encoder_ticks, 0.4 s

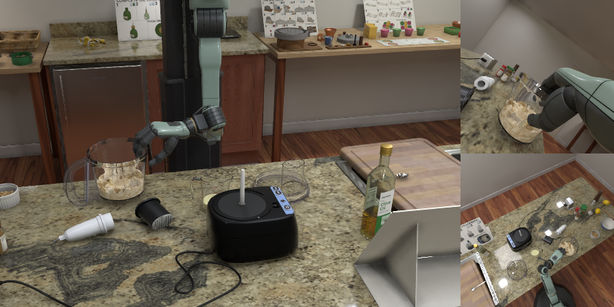R joints 22 -3 126 -69 -82 53, 383 -367 126, -4 -65 -76, -6 -76 65, 31, tips 19 31 149, 27 83 150, 5 81 150, -16 82 146. Torso joints 669. Base. Camera 1835 -788 873, -80 40 -44, 44 90 1
2302,2019,3481,1260,1111,2654,31,19,31,149,27,83,150,5,81,150,-16,82,146,669,0,0,2048

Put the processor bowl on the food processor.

2271,2163,3309,1140,933,2733,30,19,31,149,27,81,150,5,80,150,-16,82,146,669,0,0,2048
